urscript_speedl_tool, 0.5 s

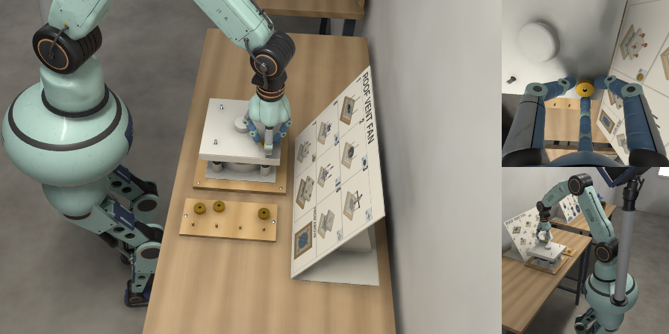R 50 937 863, -1 100 -1, 87 0 -49, 33, tips 0 -25 147, 21 12 146, -21 12 146. Base. Camera 1071, 1 77 64, 100 -1 0

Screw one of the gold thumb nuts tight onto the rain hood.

speedl(in_tool([-0.001, 0.000, 0.000, -0.01, 0.00, -2.25]), a=5)
rq_move(197)
set_thumb([0.000, 0.000, 0.000])
set_index([0.000, 0.000, 0.000])
set_middle([0.000, 0.000, 0.000])
set_base([0.000, 0.000, 0.000])
